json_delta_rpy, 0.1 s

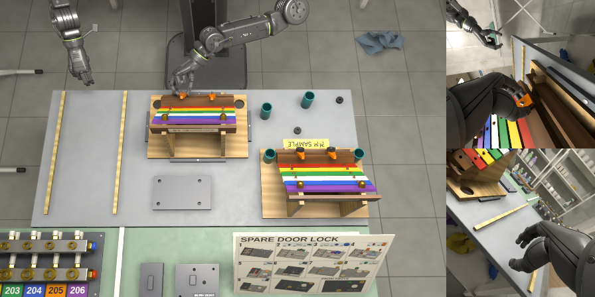R 449 -374 90, 10 0 -100, 98 20 10, 30, tips 13 18 104, 20 61 105, 5 61 106, -8 34 56, -18 33 50. L 509 -50 89, 77 -2 -64, 2 100 -1, 19, tips 13 -25 104, 19 -56 105, 6 -57 105, -8 -36 47, -18 -35 42. Base. Camera 1126 77 1246, -34 1 -94, 1 100 0

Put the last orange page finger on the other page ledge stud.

{"left": {"grip": 0.05}}
